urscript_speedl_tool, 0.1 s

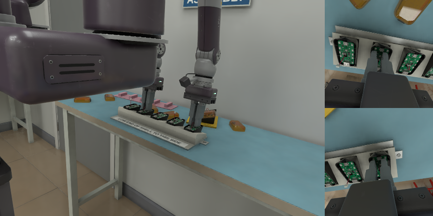R 130 245 663, -8 99 -10, 79 0 -61, 11. L -42 244 794, -7 99 -9, 79 0 -61, 11. Base. Camera 302, 2 30 96, 100 -8 0

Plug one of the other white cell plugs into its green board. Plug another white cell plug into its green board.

speedl(in_tool([-0.020, 0.004, -0.026, 0.03, 0.35, 0.00]), a=5) # right
rq_move(225) # right
speedl(in_tool([-0.017, -0.001, -0.018, -0.07, 0.31, 0.01]), a=5) # left
rq_move(225) # left
set_base([0.000, 0.000, 0.00])
